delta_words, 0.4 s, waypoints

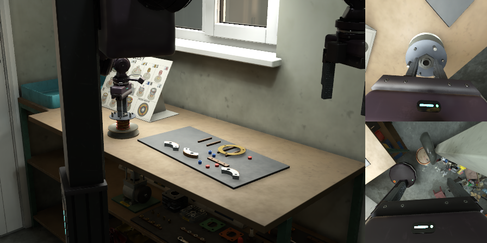R 315 238 858, 0 100 0, 33 0 -94, 110. L -251 571 1855, 0 100 0, -27 0 -96, 38. Base. Camera 1466, 0 31 95, 100 0 0

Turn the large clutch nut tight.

R right 0 tipaway 0 L near 1 cw 52 close 10 B500500500
